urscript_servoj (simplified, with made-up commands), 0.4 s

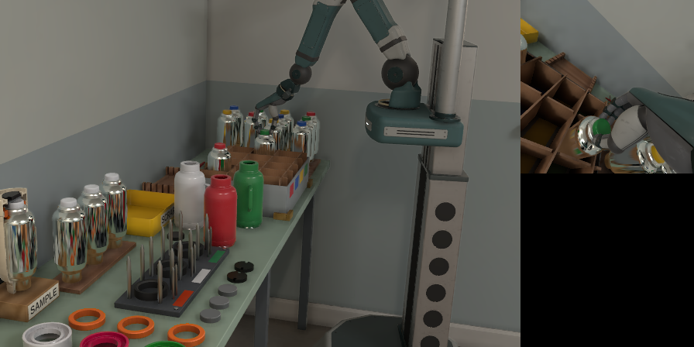R joints 22 26 135 -18 0, 485 -153 190, 1 -1 -100, 93 -37 1, 27, tips 15 25 124, 24 66 125, 7 67 125. Torso joints 719. Base. Camera 312 2149 689, 8 -96 -27, -100 -9 4
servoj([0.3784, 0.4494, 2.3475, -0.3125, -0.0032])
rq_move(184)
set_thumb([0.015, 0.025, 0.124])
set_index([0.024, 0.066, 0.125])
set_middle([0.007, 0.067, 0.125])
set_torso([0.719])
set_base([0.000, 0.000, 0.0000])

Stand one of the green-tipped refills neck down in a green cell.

servoj([0.3777, 0.4248, 2.3489, -0.2868, -0.0030])
rq_move(133)
set_thumb([0.015, 0.014, 0.124])
set_index([0.025, 0.079, 0.125])
set_middle([0.007, 0.079, 0.125])
set_base([0.000, 0.000, -0.0004])
